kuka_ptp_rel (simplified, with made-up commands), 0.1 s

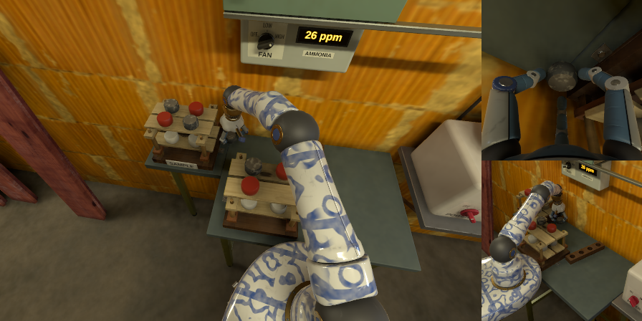R joints -28 66 19 56 -23 47 -56, 605 408 838, 20 16 -97, -24 96 11, 59, tips 0 -37 147, 33 19 147, -33 19 147. Torso joints 543. Base. Head 18 55. Camera 9 173 1556, 55 17 -82, 30 -95 0

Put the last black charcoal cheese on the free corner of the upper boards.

PTP_REL {A1 -0.06, A2 0.47, A3 -0.10, A4 -0.08, A5 -0.07, A6 -0.39, A7 0.05}
GRIP(50.3)
SET_thumb({thumb_x 0.0, thumb_y 1.8, thumb_z 0.0})
SET_index({index_x -1.4, index_y -0.8, index_z 0.0})
SET_middle({middle_x 1.4, middle_y -1.2, middle_z 0.0})
